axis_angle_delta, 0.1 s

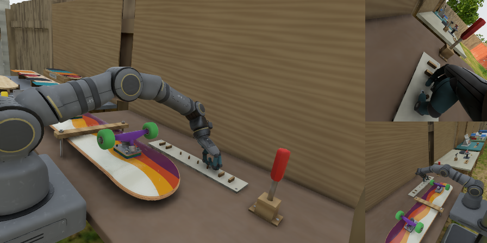R 613 -128 12, 8 -2 -100, -19 -98 0, 11, tips 14 23 90, 14 56 92, 5 37 62. Base. Camera -4 -504 377, 72 64 -28, 68 -72 14

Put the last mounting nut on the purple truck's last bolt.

position: 0.1 0.0 -0.5; rotation: 0.65 0.65 0.40 0.3; gripper: 1.2; thumb: 0.0 0.0 0.0; index: 0.0 0.0 0.0; middle: 0.0 0.0 -0.1
base: 0.0 0.0 0.0
